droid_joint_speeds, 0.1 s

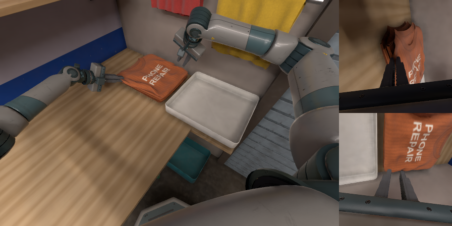R joints 79 50 -73 107 -122 84 -66, 718 -309 981, 51 -6 -86, 75 52 41, 24. L joints 67 22 -75 62 106 -37 -136, 837 2 866, 38 -75 -55, 25 -49 84, 5. Torso joints 687. Base. Head -20 52. Camera 127 -27 1405, 57 -21 -79, -34 -94 0

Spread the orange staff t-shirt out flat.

[0.00, 0.00, 0.00, 0.00, 0.00, 0.00, 0.00, 0.81, -0.03, -0.15, 0.16, -0.27, 0.15, -0.16, -0.33, 0.98, 0.000, 0.000, 0.000, 0.00, 0.00, 0.00]
